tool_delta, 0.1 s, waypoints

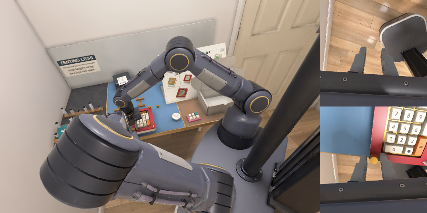R -210 683 523, -1 100 0, 92 0 38, 24. L -181 615 325, 0 100 0, 90 0 43, 27. Base. Camera 1590, -7 71 70, 100 10 0

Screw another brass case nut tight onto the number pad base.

R499501500499500464500 L500500500500500501500 B501500500
